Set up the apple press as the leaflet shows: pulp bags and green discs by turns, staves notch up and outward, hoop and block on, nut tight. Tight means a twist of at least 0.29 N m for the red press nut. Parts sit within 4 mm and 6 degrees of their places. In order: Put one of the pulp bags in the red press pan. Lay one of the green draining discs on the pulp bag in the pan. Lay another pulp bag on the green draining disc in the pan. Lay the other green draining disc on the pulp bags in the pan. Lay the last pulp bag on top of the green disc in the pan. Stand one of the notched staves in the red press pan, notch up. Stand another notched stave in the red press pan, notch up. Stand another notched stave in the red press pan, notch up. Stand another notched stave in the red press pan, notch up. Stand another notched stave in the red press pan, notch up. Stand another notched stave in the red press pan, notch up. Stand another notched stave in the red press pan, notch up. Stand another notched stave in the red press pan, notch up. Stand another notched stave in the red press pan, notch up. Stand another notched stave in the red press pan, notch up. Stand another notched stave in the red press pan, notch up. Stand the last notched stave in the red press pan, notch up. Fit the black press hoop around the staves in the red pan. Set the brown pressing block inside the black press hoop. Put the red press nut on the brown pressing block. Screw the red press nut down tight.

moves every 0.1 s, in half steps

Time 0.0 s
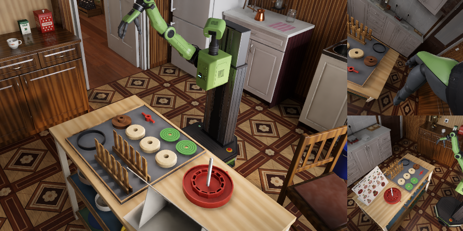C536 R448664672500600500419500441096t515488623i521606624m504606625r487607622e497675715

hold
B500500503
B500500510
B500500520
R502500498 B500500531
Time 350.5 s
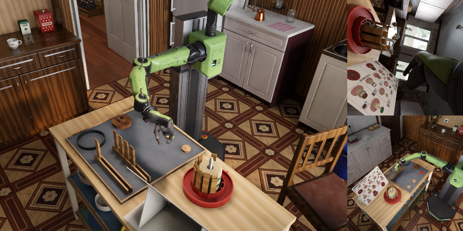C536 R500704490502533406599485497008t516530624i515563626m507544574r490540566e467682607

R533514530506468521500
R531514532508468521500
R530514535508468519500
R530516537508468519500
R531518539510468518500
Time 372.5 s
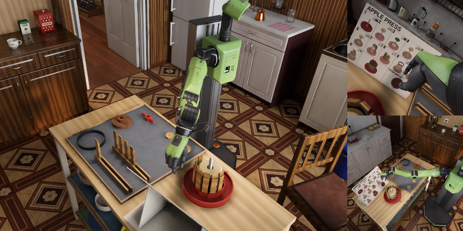C536 R514719467507599491440497420015t515526624i515568625m506544574r490540566e527701560

hold
hold
hold
B496500497
B485500489
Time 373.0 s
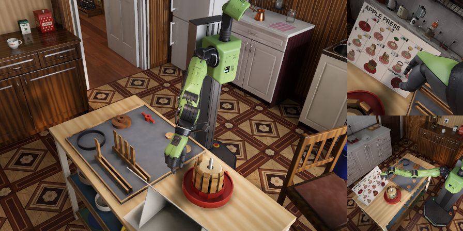C536 R514719467507599491440497420015t515526624i515568625m506544574r490540566e527701560

B469501477
R493494508 B455502462
B446503455
B443503455
B447503459
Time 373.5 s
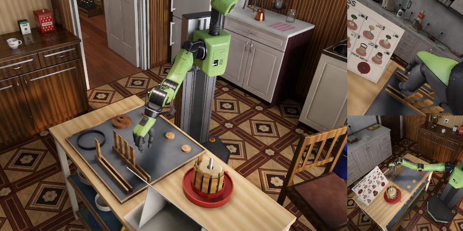C536 R476719499506599490431497428015t515526624i515568625m506544574r490540566e504701586

B457502466
B472502477
B488501490
R507506492
hold
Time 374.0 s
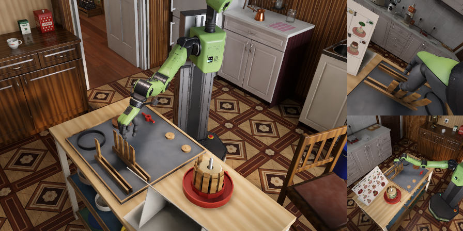C536 R461719513505599489427497432015t515526624i515568625m506544574r490540566e491701602

hold
hold
hold
hold
B500500500
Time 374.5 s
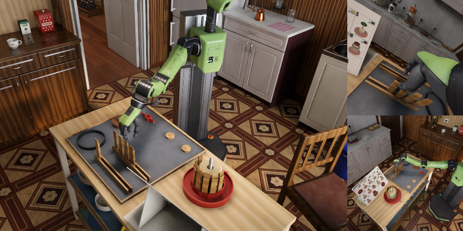C536 R463719513505599490427497432015t515526624i515568625m506544574r490540566e492701602

R500502500
R500510502e500510500
R500514500e500516500
R502510500
hold
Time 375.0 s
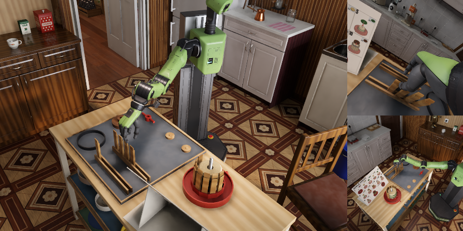C536 R462721513505599490427497432015t515526624i515568625m506544574r490540566e492703602

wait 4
R500500500
hold
hold
hold
R502522498500502500500
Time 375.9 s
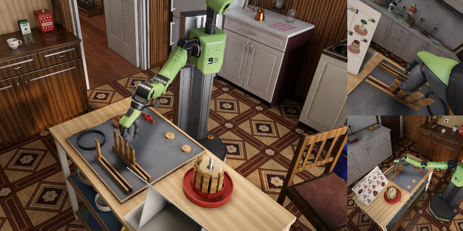C536 R462721513505599490427497432015t515526624i515568625m506544574r490540566e492703602

R503544495500504500500
R503558495500504500500
R502554498500504502500
R500548500
R500540500500502500500
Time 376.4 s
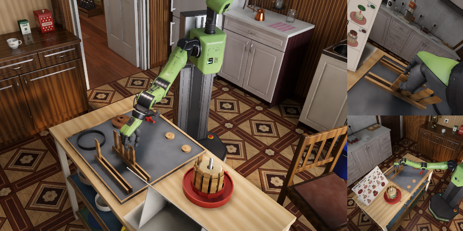C536 R463734512504599490425496434015t515526624i515568625m506544574r490540566e492709603

R500524500
hold
R500502502500500500500
Rt500505500i500495500
hold
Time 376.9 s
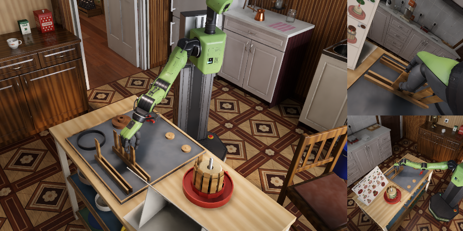C536 R463737512504599490424496435014t515527624i515567626m506544574r490540566e492710603

Rt500505500i500495500
Rt500504500i500494500
Rt500503500i500495500
Rt500503500i501494500
Rt500504500i501494500
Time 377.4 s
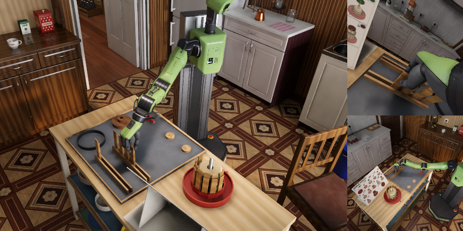C536 R463737512504599490424496435003t515533624i516559626m506544573r490540566e492710603

Rt500504500i501494500
Rt500501500i500497500
Rt501504499i501494498r500500499
Rt501508497i502490496m500500498r500500497
Rt501511496i502488495m500500497
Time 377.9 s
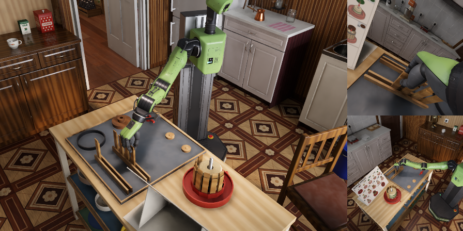C536 R463737512504599490424496435000t515534624i517555626m506544572r490540564e492710603

Rm500500497r500500497
Rt501512497i502488496m500500497r500500497
Rt501510497i502490497m500500497r500500497
Rt500507498i501493498m500500497r500500497
Rt500505499i500494498m500500497
R502492500r500501499
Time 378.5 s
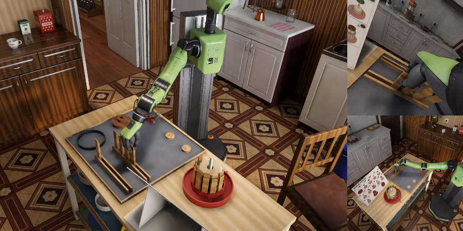C536 R463737512504599490424496435000t515535624i516555626m506544567r490540560e492710603

R502480500r500502499
R500468500500498498500
R498458500
R500458502500496500500
R500470502
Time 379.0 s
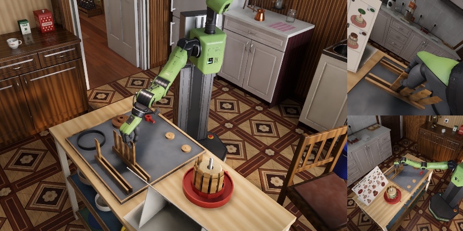C536 R463729512505599490425497433000t515534625i516555626m506544566r490542559e492706602

R500484500
hold
R500496500500500500500
R500498500
hold
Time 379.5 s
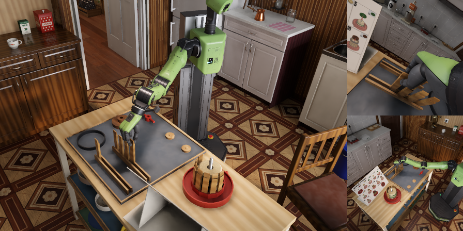C536 R463727512505599490426497433000t515534625i516555626m506544566r490542559e492705602

hold
R502470500498496500500
R504436499498492498500
R504404501498486498500t501507498m500500501r500500501
R504394507498484498500i501495498
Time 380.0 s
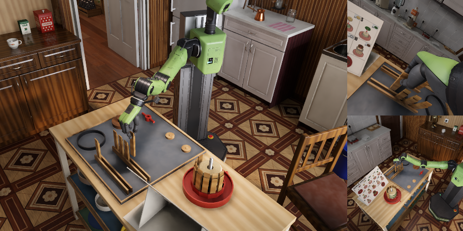C536 R463713512506599489431496428000t515534625i516555626m506544567r490542559e492699601

R500388512498482498500
R495388517496484499500t501506498i501494498
R481394528496488499500
R465404540495494497500
R443422551495504497500
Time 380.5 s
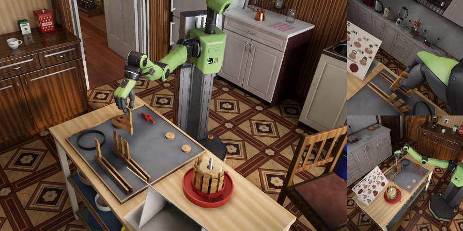C536 R458686519509599486438495421000t515535624i516556626m506544567r490542559e490683601

R429440560495512497500
R420454566497518495500
R419464570497522495500
R419470574497524495500
R420474576495526497500
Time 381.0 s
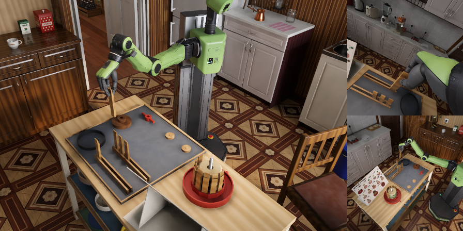C536 R437675536511598481425495434000t515535624i516556626m506544567r490542559e479679607

R421476580495528497500
R423480581495530497500
R426482585497532495500
R428486586497532495500
R428490586495534497500
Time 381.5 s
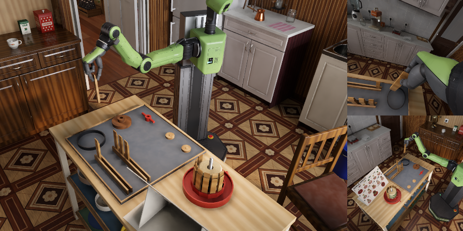C536 R417670558508596474409496458000t515535624i516556626m506544567r490542559e466680617

R430494584495536497500
R434496583495538497500
R437494581494538499500
R443492579494538499500
R447490580494538501500
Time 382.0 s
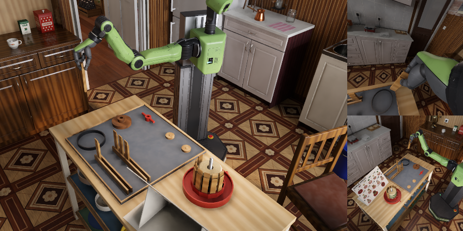C536 R400668578500595468400497491000t515535624i516556626m506544567r490542559e456682628

R451488578494538501500
R454490573492538502500
R461500559494540499500
R468514543498538498500
R477540515503538495500
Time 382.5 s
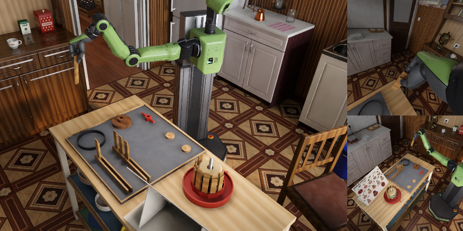C536 R389668594488593466404497526000t515535624i516556626m506544567r490542559e450682639

R484564493507538492500
R488578482507536492500
R490582484507534492500
R492570491507530494500
R493552497505524497500
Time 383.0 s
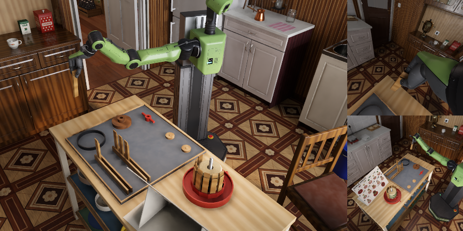C536 R385688591485596476416500554000t515535624i516556626m506544567r490542559e450685637

R498528500504514499500
R500510500
hold
hold
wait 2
R502498500
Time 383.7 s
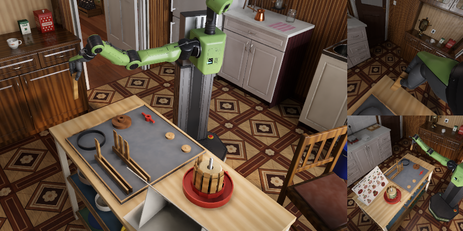C536 R385690591484596477418500557000t515535624i516556626m506544567r490542559e450686637

R504498499
hold
hold
hold
B500500502
B500500508
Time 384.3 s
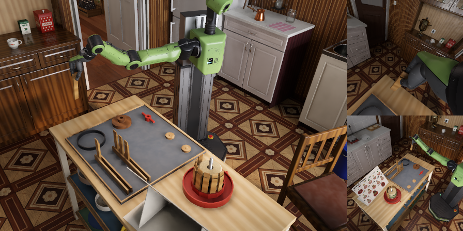C536 R386690590484596477418500557000t515535624i516556626m506544567r490542559e450686637

B500500516
B500500525
R504500497 B500500534
B500500543
R504498497 B500500550
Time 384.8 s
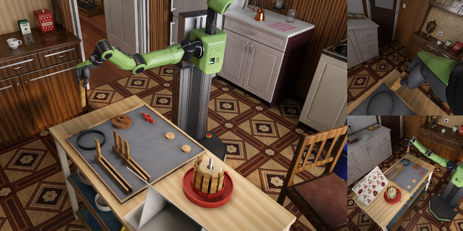C536 R398690574486596476413500549000t515535624i516556626m506544567r490542559e458686626

R502498498 B500500557
B500500563
B500500569
R504498499 B500500574
R504498499 B500500578
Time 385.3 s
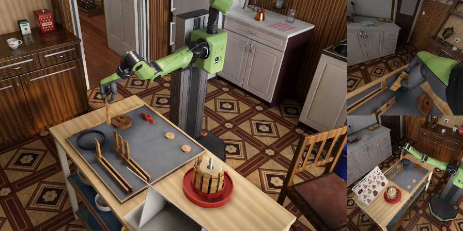C536 R439690537493596473403500524000t515535624i516556626m506544567r490542559e481686605

B500500581
B500500584
B500500586
B500500587
R502498500 B500500586
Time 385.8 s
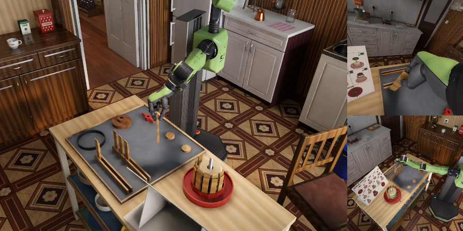C536 R498690509501596472400500494000t515535624i516556626m506544567r490542559e516687587

B500500585
R500498500500498500500 B500500583
B500500581
B500500576
B500500571
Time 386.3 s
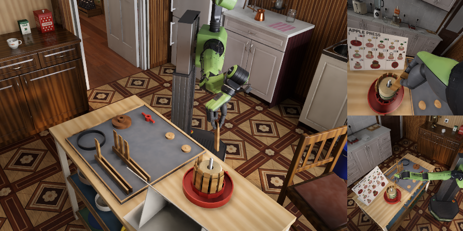C536 R558690500509596474406500465000t515535624i516556626m506544567r490542559e554686580

B500500566
B500500560
R498500500 B500500553
R496500501 B500500546
R496500501500500498500 B500500538
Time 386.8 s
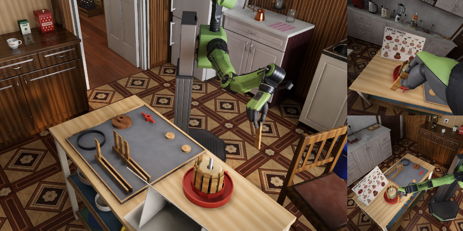C536 R597690503514596476414500448000t515535624i516556626m506544567r490542559e581686581

R496498501 B500500529
B500500520
B500500512
R496500499500502500500 B502500503
B508500493
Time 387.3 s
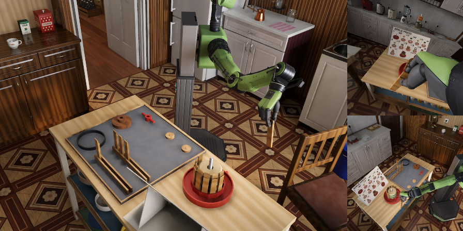C536 R610690506516596477418500443000t515535624i516556626m506544567r490542559e590686583

B517500481
B528499470
R504500499 B539499460
B549498452
R502500500 B556497445
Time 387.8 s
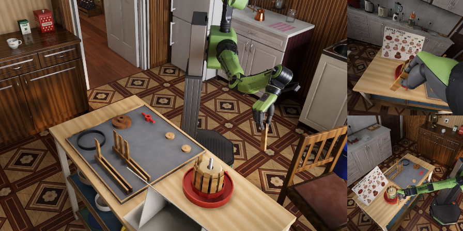C536 R601690500513596475411500455000t515535624i516556626m506544567r490542559e591686580

B561497438
B566496435
B569496432
B570495430
R500500500 B570495431
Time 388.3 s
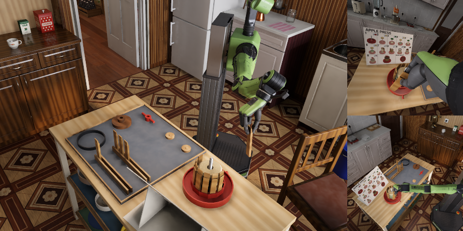C536 R585690493507596473403500475000t515535624i516556626m506544567r490542559e593686572

B568496434
B563496440
R502500500 B557497443
B550497451
B542498460
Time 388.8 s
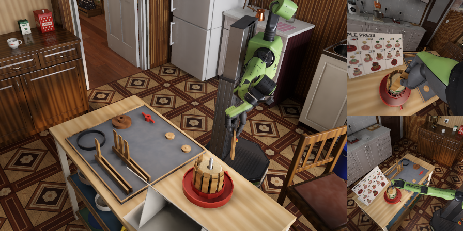C536 R567690488501596472400500499000t515535624i516556626m506544567r490542559e594686564

B532498469
R500498502 B521499480
R500498502 B511499491
R502498502
hold
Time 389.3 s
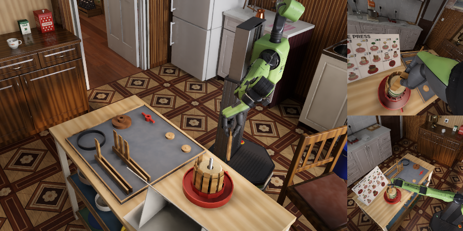C536 R565690487499596472400500504000t515535624i516556626m506544567r490542559e594686561

hold
hold
hold
hold
B500500500
hold
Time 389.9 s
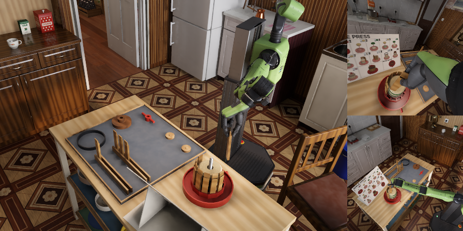C536 R564690487499596472400500504000t515535624i516556626m506544567r490542559e594686561

hold
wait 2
R502502500500502500500
R505514497500508500500
R509530496498516500500
R511540494498524500500
